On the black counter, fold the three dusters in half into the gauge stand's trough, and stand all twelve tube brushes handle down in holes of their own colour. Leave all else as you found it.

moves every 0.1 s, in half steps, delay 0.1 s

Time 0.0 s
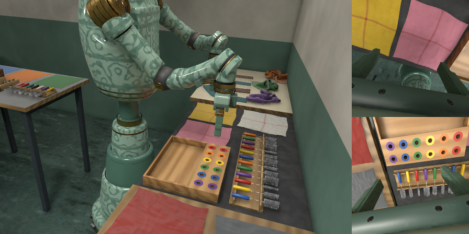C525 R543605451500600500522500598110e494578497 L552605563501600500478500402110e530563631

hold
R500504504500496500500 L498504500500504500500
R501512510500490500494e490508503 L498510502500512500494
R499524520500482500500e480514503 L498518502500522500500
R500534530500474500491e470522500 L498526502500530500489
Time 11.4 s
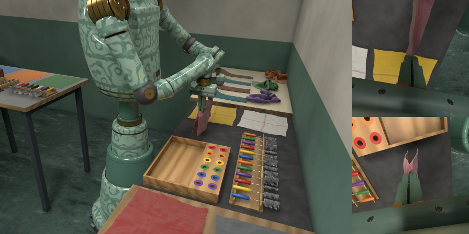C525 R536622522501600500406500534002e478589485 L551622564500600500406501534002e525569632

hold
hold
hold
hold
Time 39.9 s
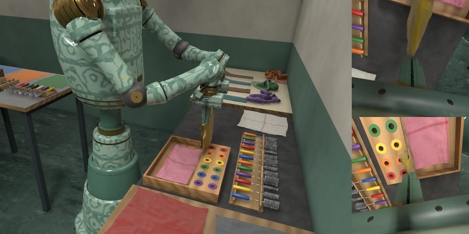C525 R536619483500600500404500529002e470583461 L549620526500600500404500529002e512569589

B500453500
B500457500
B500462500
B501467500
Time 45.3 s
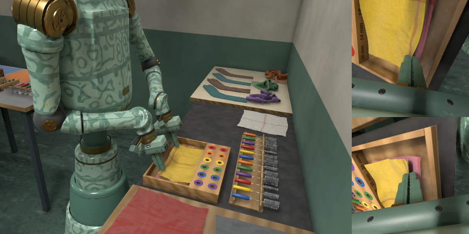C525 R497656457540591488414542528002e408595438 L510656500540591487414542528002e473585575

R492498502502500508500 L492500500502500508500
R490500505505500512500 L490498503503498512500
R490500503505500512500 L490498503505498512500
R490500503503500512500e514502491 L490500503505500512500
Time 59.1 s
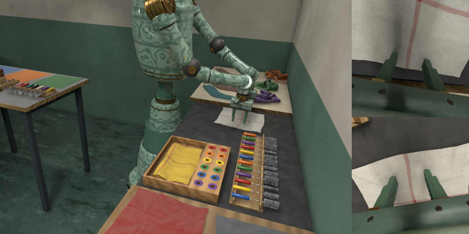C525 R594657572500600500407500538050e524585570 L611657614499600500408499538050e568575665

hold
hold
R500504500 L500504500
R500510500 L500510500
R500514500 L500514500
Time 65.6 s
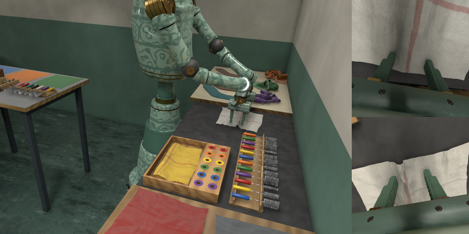C525 R592661573500600500407500538050e522586570 L610660614500600500408500538055e567576664

R500500500
hold
hold
R504500498 L500500500
R508500496 L500502500
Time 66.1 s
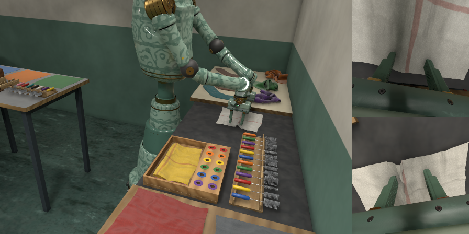C525 R591661573500600500407500538050e522586570 L610660614500600500408500538055e567576665

R508502498 L500504500
R504504498 L498506500
R502506500 L498508500
R500508500 L500508500
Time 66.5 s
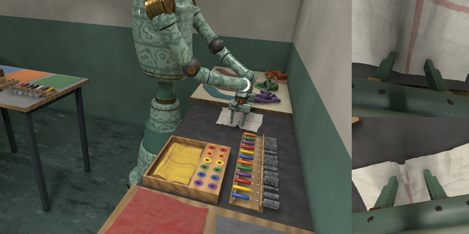C525 R593662573500600500407500538050e523585570 L610662614500600500408500538055e566576664

R500510500 L500506500
R500508498
hold
L500504502
hold
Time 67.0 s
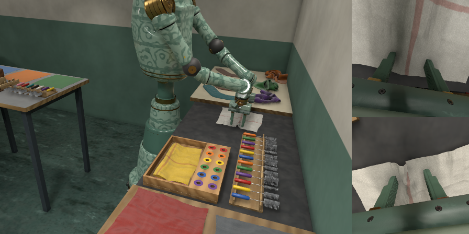C525 R593663573500600500407500538050e524584570 L610662614500600500408500538055e566575663

hold
R498504500500500500497 L500504502500500500496
hold
hold
hold
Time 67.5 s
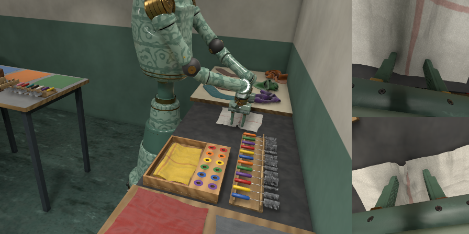C525 R593663573501600500407501538047e524585570 L610662614501600500408501538051e566576663

R498502500500500502496 L498504502500500502496
hold
L498504502
hold
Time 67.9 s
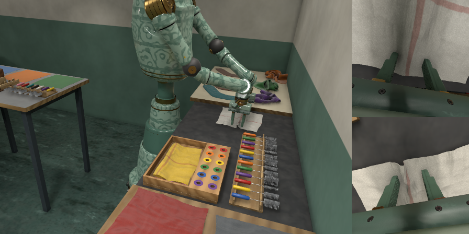C525 R593663573500600500407500538043e524585570 L610662614500600500408500538047e566575663

R498504500500500500497 L498504502500500500496
hold
hold
R498502500500500502497 L498504502502500502496
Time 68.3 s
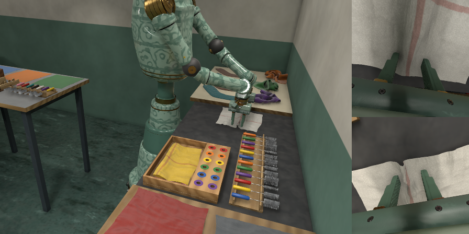C525 R593663573501600500407501538040e524585570 L610662614501600499408501538043e566576663

hold
hold
hold
R498502500500500500497 L498504502500500500497
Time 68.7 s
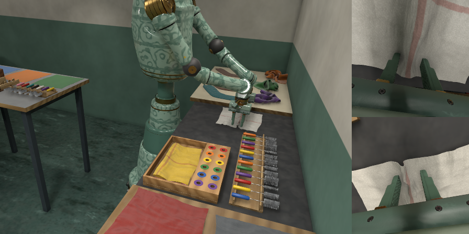C525 R593663573500600500407500538038e525585570 L610662614500600500408500538040e566575662

hold
hold
R498502500500500502497 L496504502500500502495
hold
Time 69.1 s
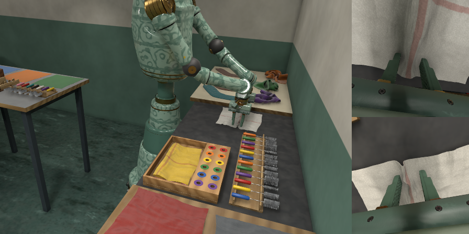C525 R593663573500600500407500538032e524585570 L610662614501600500408501538032e566575663

hold
R496504500500500500497 L496504502500500500497
R496502500500500500497
hold
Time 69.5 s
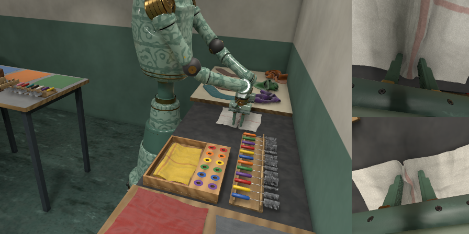C525 R593663573500600500407501538029e525584570 L610662614501600499408501538030e566575663

hold
R498502500500500502496 L498504502502500502496
hold
hold
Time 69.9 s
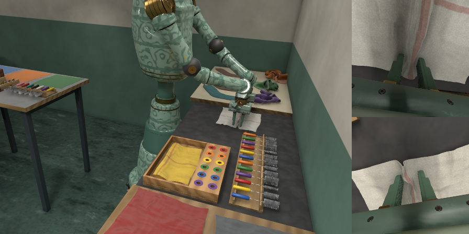C525 R593663573500600500407500538025e524585570 L610662614500600500408500538026e566575662

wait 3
R498502500500500500500 L498504502500500500500
R498502500500500498500
L498504502500500500500
hold
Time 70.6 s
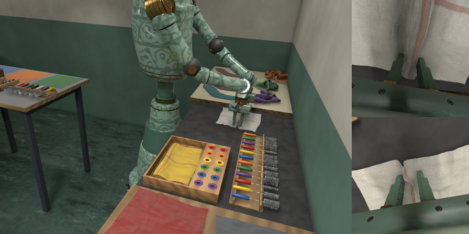C525 R593663573501600500407501538025e524585571 L610662614501600500408501538026e566575663

hold
R498502500500500500496 L498504502500500500495
hold
hold
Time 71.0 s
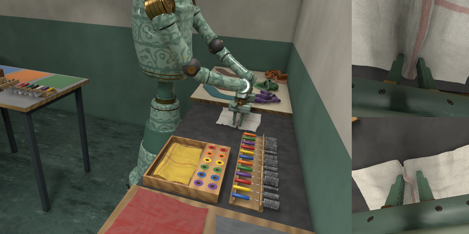C525 R593663573501600500407501538021e524585571 L610662614501600500408501538022e566575663

hold
R500502498500500500496 L498504502500500500495
hold
hold
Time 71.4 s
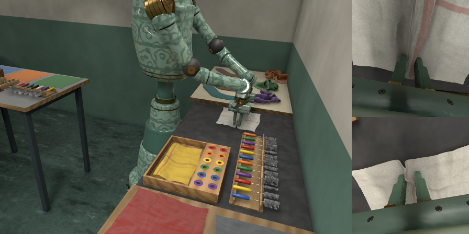C525 R593663573501600500407501538017e524585571 L610662614501600500408501538016e566576663

R500502498500500500495 L500504502500500500496
hold
R502502498500500500496 L500504502500500500496
hold
